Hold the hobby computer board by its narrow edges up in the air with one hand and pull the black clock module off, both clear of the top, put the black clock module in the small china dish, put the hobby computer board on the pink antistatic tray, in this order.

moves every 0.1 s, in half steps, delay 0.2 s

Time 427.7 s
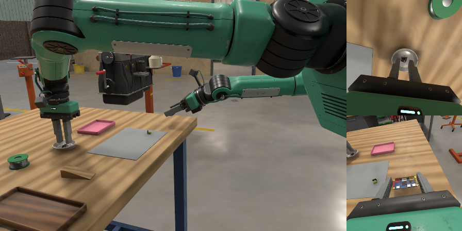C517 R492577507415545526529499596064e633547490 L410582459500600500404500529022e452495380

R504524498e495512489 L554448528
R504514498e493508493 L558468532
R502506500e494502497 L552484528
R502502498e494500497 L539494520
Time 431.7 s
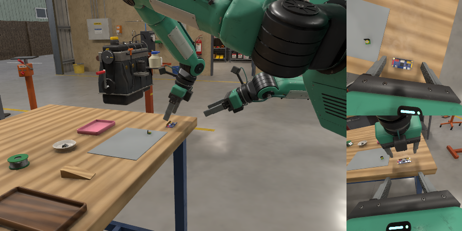C517 R528573496415545526529500596071e667554496 L494579510460591512529500596090e479471441

L500512498
L500522498
L500526496500502502500
L500526496
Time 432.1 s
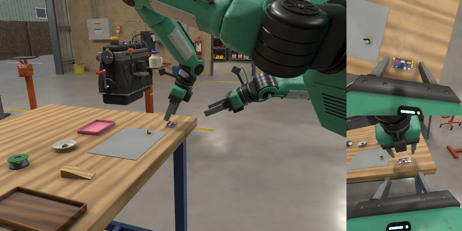C517 R528573497415545526529500596071e667554496 L493580510460591512529500596077e478472441

L502520498
L502514498
L502510498
hold
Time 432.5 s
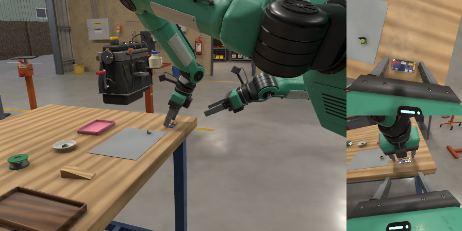C517 R528573497415545526529500596071e667554496 L493585510459591512529500596077e479475443

R502498498
hold
hold
L502500498498502500482
hold
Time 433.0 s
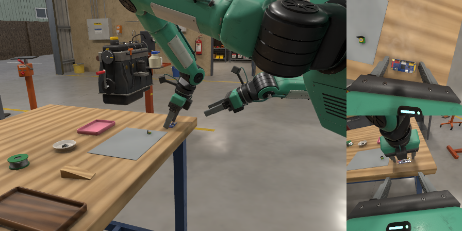C517 R528573496415545526529500596071e667554496 L493587510459590513529500596077e479475444

hold
hold
L502500496500500500494
hold
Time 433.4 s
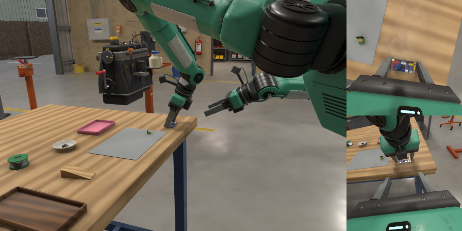C517 R528573497415545526529500596071e667554496 L493587510459591513530500595064e479475444

hold
L502500498
hold
L498492498498500500490
L492476497
L475460497
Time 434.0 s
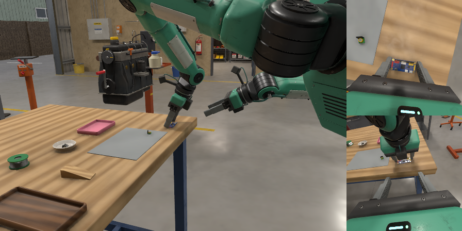C517 R528573496415545526529500596071e667554496 L493587510460591513530500595064e479475443

L453450493
L431452492e468492449
L414460492
L406470491500502500500
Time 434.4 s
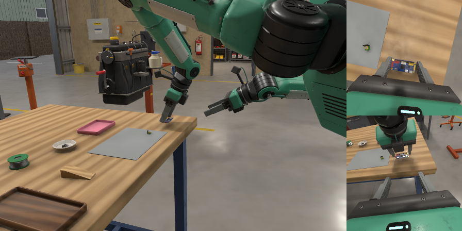C517 R528573496415545526529500596071e667554496 L488580510460591512530501595064e476472438

L404476491
L404480489
L402484489502502502500
L402490489
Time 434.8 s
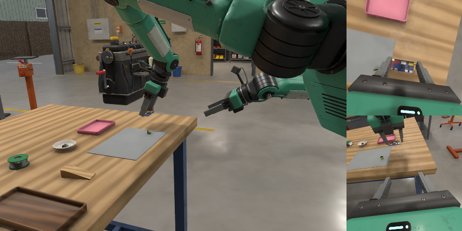C517 R528573496415545526529500596071e667554496 L471574508460591512531501595064e469472427

L400494489500502500500
L402496491500502500500
L404500489
L412506490502502502500
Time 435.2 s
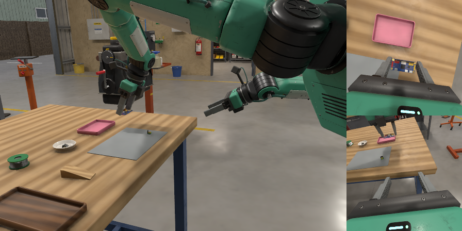C517 R528573496415545526529500596071e667554496 L447572507461591513532500595064e464475419

L424510491e496518502
L445512492e502510514
L465512494e502510516
L483510496e502510514
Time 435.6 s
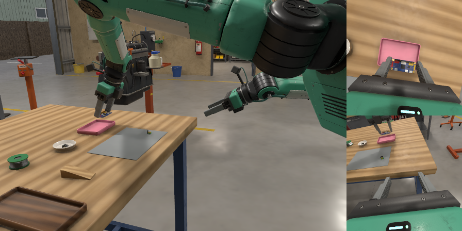C517 R528573496415545526529500596071e667554496 L430573505461591514534500594064e462479416

L496506496
hold
hold
hold
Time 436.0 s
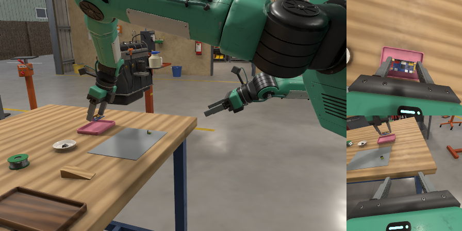C517 R528573496415545526529500596071e667554496 L423577505460591514534500594064e462480417

hold
L502504496
L501514494
L501524494500502500500
L502530496
L502532496
